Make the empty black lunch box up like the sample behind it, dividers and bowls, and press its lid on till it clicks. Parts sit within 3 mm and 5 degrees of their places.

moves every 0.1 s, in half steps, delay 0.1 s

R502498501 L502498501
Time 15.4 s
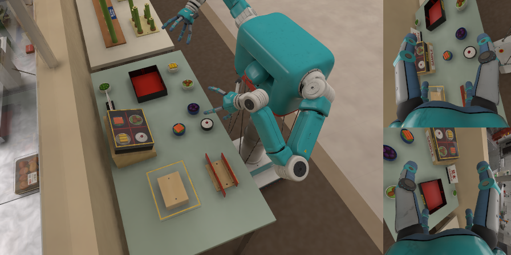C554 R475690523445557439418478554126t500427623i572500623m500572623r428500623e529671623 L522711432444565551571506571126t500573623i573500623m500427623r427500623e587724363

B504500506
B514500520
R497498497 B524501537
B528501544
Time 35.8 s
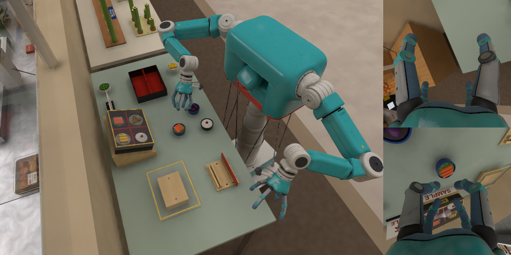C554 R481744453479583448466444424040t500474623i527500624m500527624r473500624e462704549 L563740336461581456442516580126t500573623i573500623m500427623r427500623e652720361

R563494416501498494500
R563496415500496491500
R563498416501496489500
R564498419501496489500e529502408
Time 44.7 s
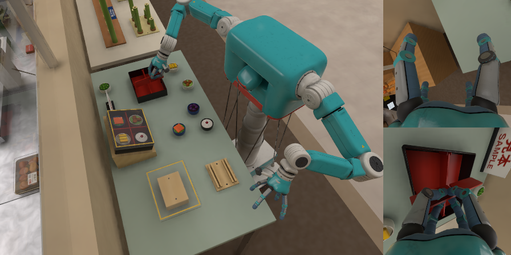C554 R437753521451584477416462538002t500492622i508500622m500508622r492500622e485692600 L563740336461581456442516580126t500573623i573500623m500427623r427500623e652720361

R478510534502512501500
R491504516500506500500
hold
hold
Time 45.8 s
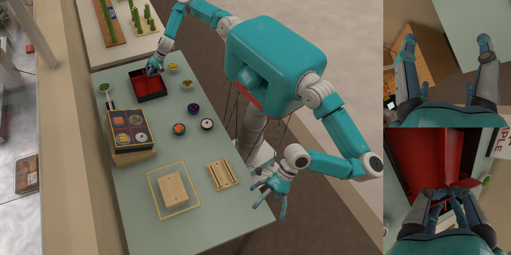C554 R432756527447583482420458544002t500492622i508500622m500508622r492500622e487692601 L563740336461581456442516580126t500573623i573500623m500427623r427500623e652720361

R501518498
R502522501
R502530501
R500536500
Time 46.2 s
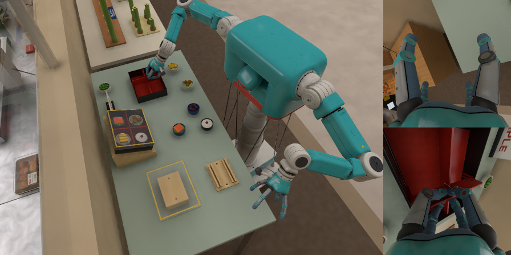C554 R432762526445582483421456543002t500492622i508500622m500508622r492500622e486698600 L563740336461581456442516580126t500573623i573500623m500427623r427500623e652720361

R500534500
R502528501
R502514501
hold
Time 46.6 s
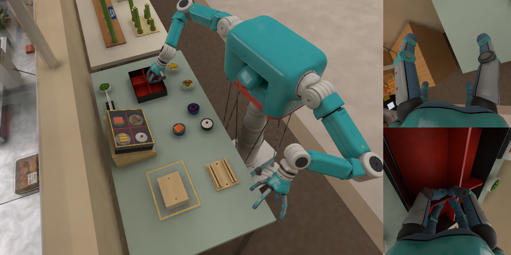C554 R432769526445582483421456543002t500492622i508500622m500508622r492500622e486702600 L563740336461581456442516580126t500573623i573500623m500427623r427500623e652720361

R499500502
hold
Rt500517488i471500475m501472478r527500478
Rt500506496i489500493m500489494r510500494
Rt500499500i501500500m500501500r499500500
Rt500498500i502500500m500502500r498500500
Rt500497500i503500500m500503500r497500500
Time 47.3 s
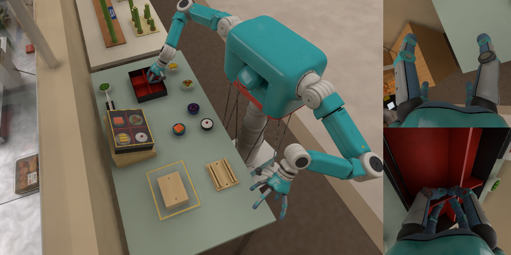C554 R432768526445582483421456543006t500490622i510500623m500510623r491500622e486702600 L563740336461581456442516580126t500573623i573500623m500427623r427500623e652720361

Rt500496500i504500500m500504500r496500500
Rt500492500i509500500m500508500r491500500
Rt500491500m500508500
Rt500495501i505500501m500505501
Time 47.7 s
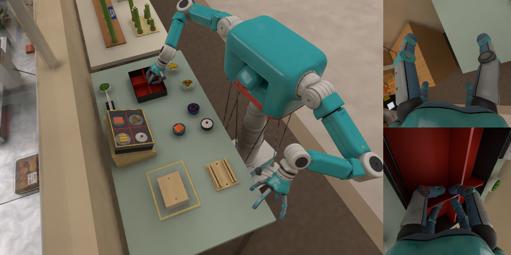C554 R432769527445582483421456543020t500482622i517500622m500516622r484500622e486702600 L563740336461581456442516580126t500573623i573500623m500427623r427500623e652720361

Rt500499501r498500501
hold
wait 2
R502480501t500496500i504500500m500504500r496500500
R502462501t500487500i512500500m500512500r487500500
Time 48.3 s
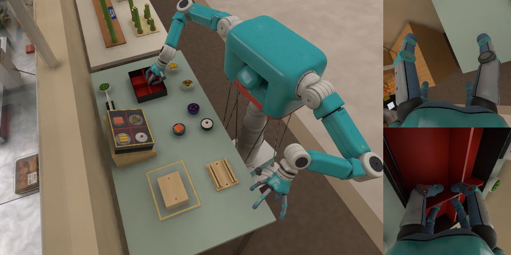C554 R432769527445582483421456543024t500481623i519500623m500519624r481500623e486702600 L563740336461581456442516580126t500573623i573500623m500427623r427500623e652720361

R500438500t500480500i520500500m500520500r479500500
R502420496t500475500i526500500m500526500r474500500
R505408485495500496500t500476500i526500500m500526500r474500500
R510412469491500491500e496454494
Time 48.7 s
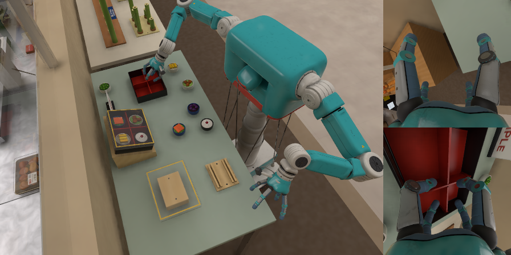C554 R432754526446582483421457543069t500457624i541500624m500541624r459500624e486691601 L563740336461581456442516580126t500573623i573500623m500427623r427500623e652720361

R520438443487500485500i510500499m500510499
R531468418482498481500
R538488407483496479500
R542498409485494480500
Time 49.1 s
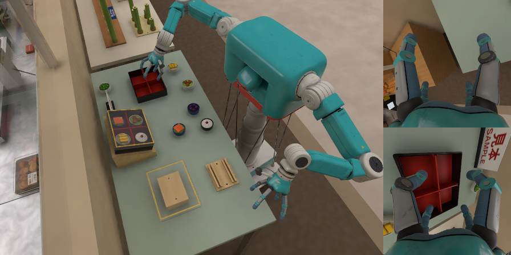C554 R436743514454585475417469546094t500446623i554500623m500554623r446500623e482692597 L563740336461581456442515580126t500573623i573500623m500427623r427500623e652720360

R546496409487492481500
R550492411490490482500
R553488412492488483500
R558486417494486484500e468524430
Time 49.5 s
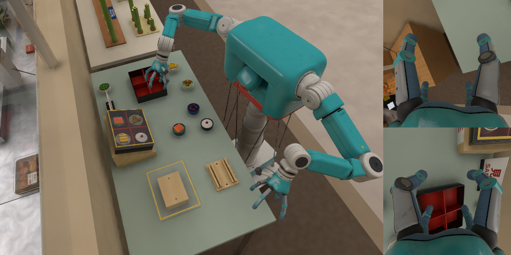C554 R448743491470588464410487542095t500446623i554500623m500554623r445500623e471706580 L563740336461581456442516580126t500573623i573500623m500427623r427500623e652720360

R561482420496484485500e470516427
R566480423500484487500
R571480427501482487500
R574476430502482490500
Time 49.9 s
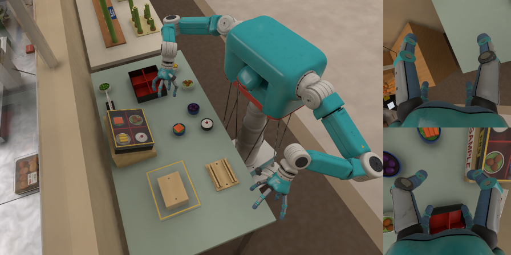C554 R460740476483590460406497533095t500446623i554500623m500554623r445500623e466708568 L563740336461581456442516580126t500573623i573500623m500427623r427500623e652720361

R577476438506482492500
R582474441508480493500
R584474446509478495500
R588474452510476498500
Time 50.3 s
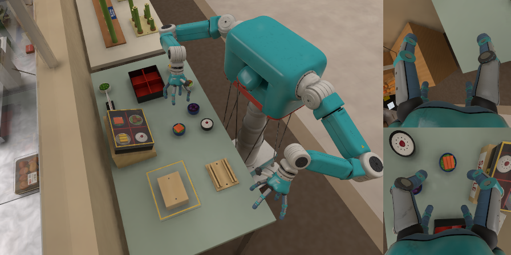C554 R477735462495592462402503519095t500446623i554500623m500554623r445500623e462709548 L563740336461581456442516580126t500573623i573500623m500427623r427500623e652720360

R593476459513476501500
R597482465516474503500
R595502475519474507500
R587526483519478511500e518476418
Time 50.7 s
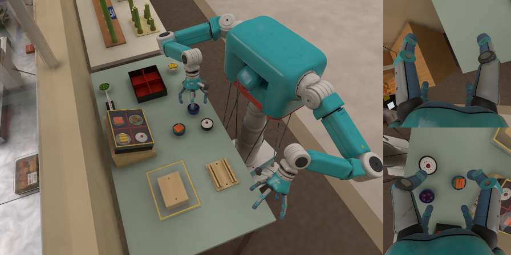C554 R498731452501596471400501501095t500446623i554500623m500554623r445500623e463705526 L563740336461581456442516580126t500573623i573500623m500427623r427500623e652720360

R565558492514484508500e515486448
R537582497508490506500e513520475
R517590501
R505580503500498500500
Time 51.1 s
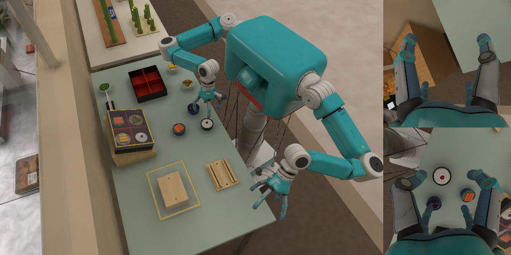C554 R512743450497598482401495488095t500446623i554500623m500554623r445500623e467704514 L563740336461581456442516580126t500573623i573500623m500427623r427500623e652720361

R501560503
R500538500
R500516500
hold
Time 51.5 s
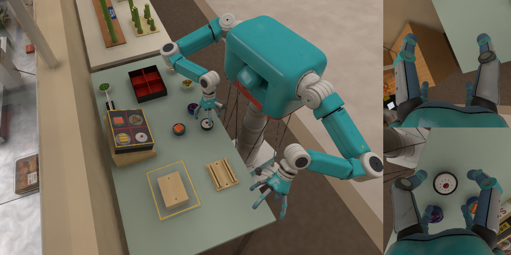C554 R512757450497598482401495487095t500446623i554500623m500554623r445500623e468712515 L563740336461581456442516580126t500573623i573500623m500427623r427500623e652720361

R501498503
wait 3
Rt500499500i503500500m500501500r497500500
Rt500494501i511500499m500506501r487500499
Rt500489501i528500494m500512501r475500495
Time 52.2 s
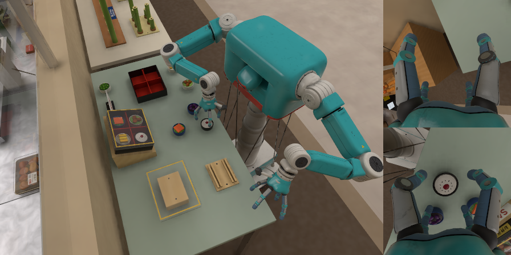C554 R512758450498598482401495487096t500445623i556500623m500555623r444500623e468713516 L563740336461581456442516580126t500573623i573500623m500427623r427500623e652720361

Rt500486500i530500491m500515500r467500489
Rt500488499i526500489m500512499r473500488
Ri516500491r482500489
hold
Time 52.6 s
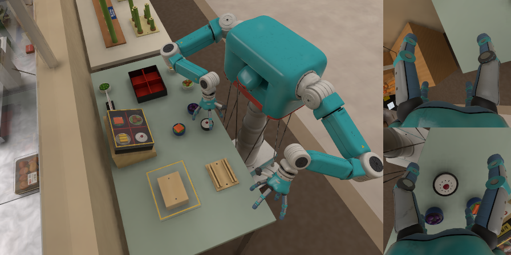C554 R512758450498598482401495487126t500429624i588500614m500571623r410500613e468713516 L563740336461581456442516580126t500573623i573500623m500427623r427500623e652720361

Ri505500497
Ri504500497
R500502500t500509500m500491500
R500508500t500512500i501500499m500488500
R501512498t500511500m500489500
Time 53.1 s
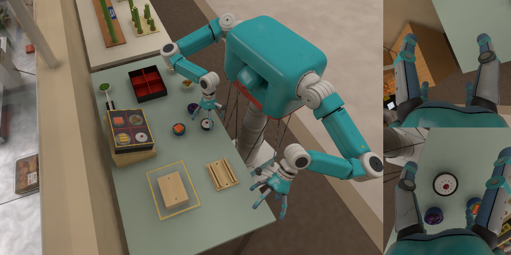C554 R512758450497598482401495487126t500430624i596500608m500570623r404500609e468713516 L563740336461581456442516580126t500573623i573500623m500427623r427500623e652720361

R499512497t500508500m500489500
R498512499t500506500m500489500
R498512499t500505500m500489500
R500512500502500501500t500505500m500489500
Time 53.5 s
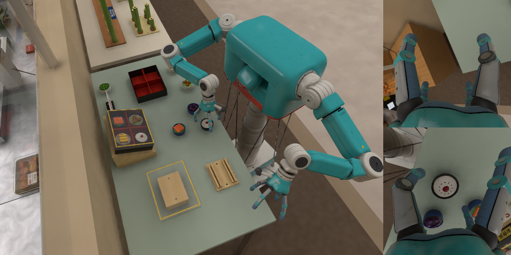C554 R512761450497598482401495487099t500443624i596500608m500555623r404500609e469715516 L563740336461581456442516580126t500573623i573500623m500427623r427500623e652720361

R500512500t500507500m500489500
R500514500t500508500m500489500
R500514500t500508500m500489500
R500512500t500508500m500495500
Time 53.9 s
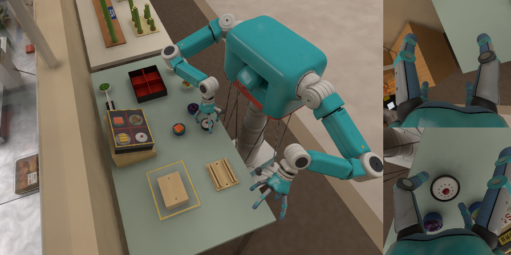C554 R512765450497598483401495487078t500451624i596500608m500542623r404500609e469716516 L563740336461581456442516580126t500573623i573500623m500427623r427500623e652720361

R501512498t500507500m500496500
R502512501t500510500
R502512501t500503499i499500501m500492498
R502508501t500501500i499500500m500499500
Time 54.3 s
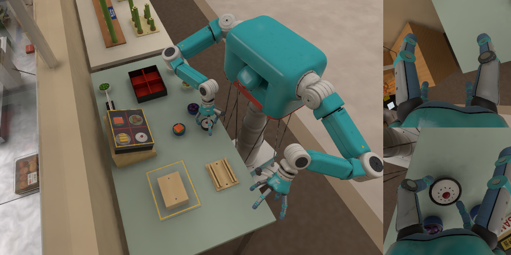C554 R511768449497598483401495487062t500460624i596500608m500536624r404500609e470718516 L563740336461581456442516580126t500573623i573500623m500427623r427500623e652720361

Rt500504499i499500501m500494499
Rt500509498i496500503m500489498r502500502
Rt500512497i495500504m500484496r505500504
Ri495500504r506500505
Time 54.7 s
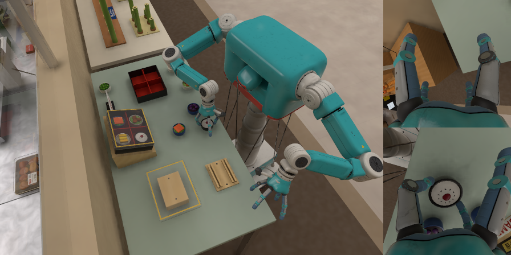C554 R512769449497598483401495487061t500461623i595500610m500536623r404500609e470719516 L563740336461581456442516580126t500573623i573500623m500427623r427500623e652720361

R499490502t500510498i495500504r505500504
R499476502i495500504r505500504
R500454500i494500504r505500504
R499430502499502502500i494500504r505500504e488458492
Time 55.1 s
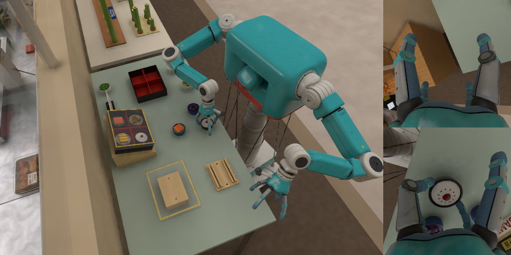C554 R511766450497598483401495487060t500462623i588500615m500536623r411500615e469716516 L563740336461581456442516580126t500573623i573500623m500427623r427500623e652720361

R487420514499506502500i494500503r503500502
R467424533500512500500i494500503
R447440553501518498500i494500503r501500500
R436456563500520500500i495500503r502500501
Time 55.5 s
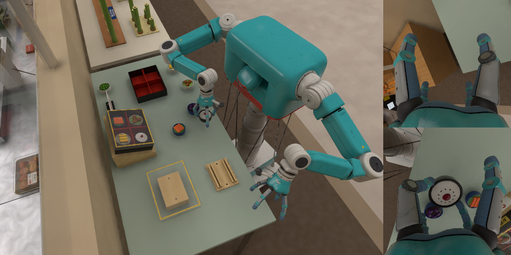C554 R508752453496598483401494492060t500462623i581500619m500536623r415500618e466709519 L563740336461581456442515580126t500573623i573500623m500427623r427500623e652720361

R432466566500522500500i496500502r503500502
R430470567500524500500r504500502
R430476567500524500500
R429480569500522500500
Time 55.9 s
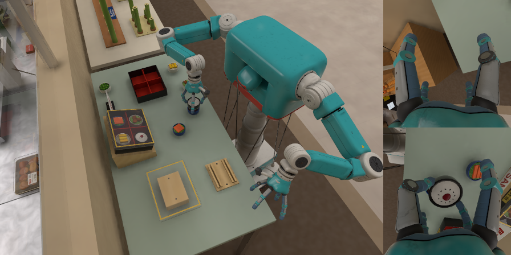C554 R493744467493598483401495509060t500462623i576500622m500536623r418500619e461704538 L563740336461581456442515580126t500573623i573500623m500427623r427500623e652720361

R431488569500522500500r503500501
R428494570500524500500
R428502570502524501500r503500501
R429508569502522501500
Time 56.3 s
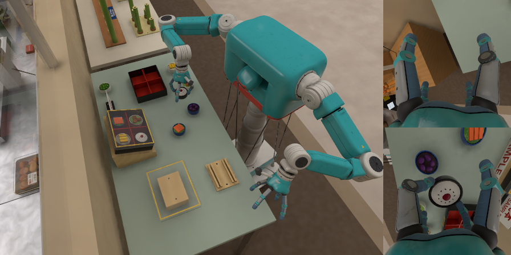C554 R477742482491598484403495526060t500462623i576500622m500536623r422500621e463699560 L563740336461581456442516580126t500573623i573500623m500427623r427500623e652720361

R430514567500522500500e527480581
R429518569500524500500e529476575
R431520569499524502500
R432522568499522502500
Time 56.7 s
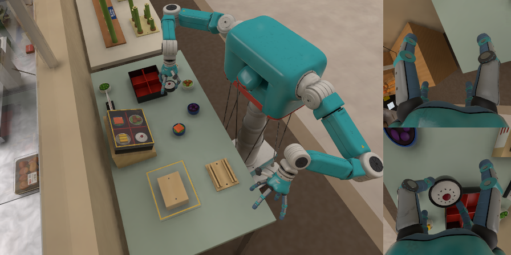C554 R461745497488598487410495542060t500462623i576500622m500536623r424500621e469695577 L563740336461581456442516580126t500573623i573500623m500427623r427500623e652720361

R434522562500522500500
R441522557502520501500
R455518545502516501500
R470512532500510500500
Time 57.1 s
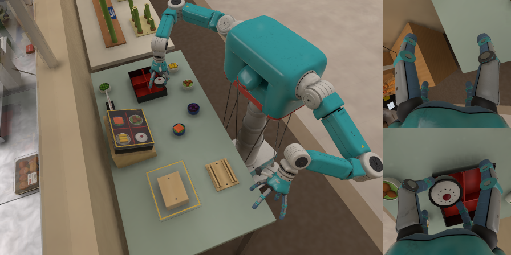C554 R446751511486598489418495557060t500462623i576500622m500536623r424500621e474693586 L563740336461581456442516580126t500573623i573500623m500427623r427500623e652720361

R483506518499506502500
R492502507
R499498502
hold
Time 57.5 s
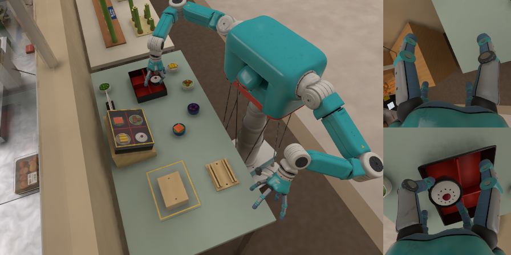C554 R441753516485598490421494561060t500462623i576500622m500536623r424500621e476692588 L563740336461581456442516580126t500573623i573500623m500427623r427500623e652720361

hold
R500510500
R498524499
R497534501
